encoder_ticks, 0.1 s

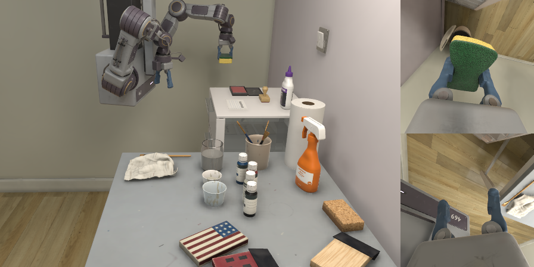R joints 154 21 88 134 51 -55 -12, 173 -53 963, 0 0 -100, 82 -57 0, 72. L joints 160 25 12 84 71 -61 37, 377 368 999, 0 0 -100, -98 -21 0, 42. Torso joints 412. Base. Camera 588 -1495 1381, -16 90 -40, 98 18 2
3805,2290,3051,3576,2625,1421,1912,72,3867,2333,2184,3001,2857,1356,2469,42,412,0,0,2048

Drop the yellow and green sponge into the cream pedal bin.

3805,2292,3050,3577,2626,1420,1911,72,3867,2333,2186,3002,2857,1357,2471,40,412,-8,32,2050
